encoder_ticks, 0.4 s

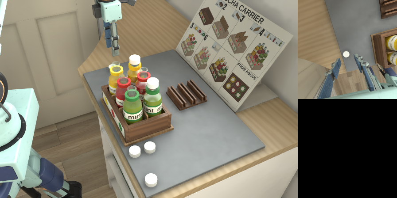R joints -61 30 -11 98 6 53 29, 339 401 124, 1 -1 -100, 31 -95 1, 52. Torso joints 400. Base. Camera 355 -557 738, 9 73 -68, 99 -12 0
1350,2392,1919,3160,2119,2649,2383,52,400,0,0,2048

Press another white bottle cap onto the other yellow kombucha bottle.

1360,2458,1933,3176,2144,2567,2368,52,399,0,0,2048
